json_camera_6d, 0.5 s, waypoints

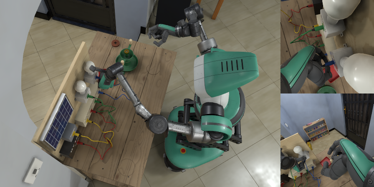R 54 -261 1230, -70 64 32, -55 -77 34, 13, tips 17 27 106, 17 67 108, 6 44 74, -10 40 66, -22 39 60. L -222 -87 1355, -33 -35 87, 23 -93 -28, 2, tips 17 -35 106, 18 -59 109, 7 -45 64, -10 -43 57, -22 -41 52. Base. Camera 1423, 4 -43 -90
{"right": {"position": [0.054, -0.261, 1.230], "rotation": [-0.461, -0.061, -0.885, -0.547, -0.766, 0.338], "gripper": 0.013, "thumb": [0.017, 0.027, 0.106], "index": [0.017, 0.067, 0.108], "middle": [0.006, 0.044, 0.074], "ring": [-0.010, 0.040, 0.066], "little": [-0.022, 0.039, 0.060]}, "left": {"position": [-0.222, -0.087, 1.355], "rotation": [-0.914, -0.109, -0.392, 0.232, -0.930, -0.284], "gripper": 0.002, "thumb": [0.017, -0.035, 0.106], "index": [0.018, -0.059, 0.109], "middle": [0.007, -0.045, 0.064], "ring": [-0.010, -0.043, 0.057], "little": [-0.022, -0.041, 0.052]}, "base": [0.000, 0.000, 0.000]}

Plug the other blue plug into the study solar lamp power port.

{"right": {"position": [0.055, -0.261, 1.230], "rotation": [-0.460, -0.062, -0.886, -0.547, -0.766, 0.338], "gripper": 0.013, "thumb": [0.017, 0.028, 0.107], "index": [0.017, 0.066, 0.108], "middle": [0.006, 0.044, 0.074], "ring": [-0.010, 0.040, 0.066], "little": [-0.021, 0.039, 0.060]}, "left": {"position": [-0.220, -0.088, 1.355], "rotation": [-0.913, -0.110, -0.392, 0.234, -0.930, -0.284], "gripper": 0.011, "thumb": [0.017, -0.027, 0.107], "index": [0.018, -0.067, 0.108], "middle": [0.007, -0.045, 0.064], "ring": [-0.010, -0.043, 0.056], "little": [-0.021, -0.041, 0.051]}, "base": [0.000, 0.000, 0.000]}
